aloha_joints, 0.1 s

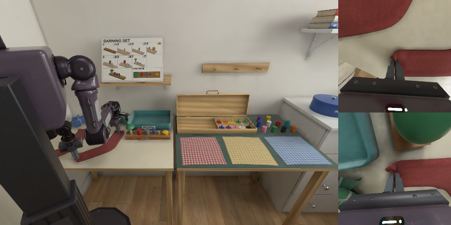R joints -11 -4 18 101 21 -89 85, 363 -349 814, 0 0 -100, -82 57 0, 4. L joints -4 6 -53 97 -44 -89 95, 224 -65 814, 0 0 -100, -5 -100 0, 3. Torso joints 844. Base. Camera -652 -230 1482, 77 -42 -48, -48 -87 -2
[-0.065, 0.102, -0.930, 1.688, -0.771, -1.558, 1.659, 0.02, -0.186, -0.065, 0.312, 1.760, 0.375, -1.560, 1.486, 0.04, 0.844, 0.000, 0.000, 0.000]

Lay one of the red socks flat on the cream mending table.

[-0.064, 0.102, -0.931, 1.684, -0.770, -1.557, 1.659, 0.00, -0.187, -0.068, 0.313, 1.758, 0.375, -1.558, 1.486, 0.00, 0.844, 0.000, 0.000, 0.000]
